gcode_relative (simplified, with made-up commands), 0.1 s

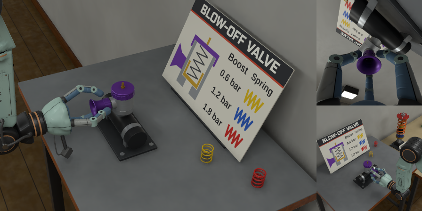R 554 12 113, 100 -9 -1, 9 99 -11, 41, tips 0 -28 146, 25 14 146, -25 14 147. Base. Camera 153 -800 857, 45 63 -63, 83 -55 5

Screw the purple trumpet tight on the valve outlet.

G91 G1 X0.0 Y0.0 Z0.0 A-0.4 B0.0 C0.0 S41.6
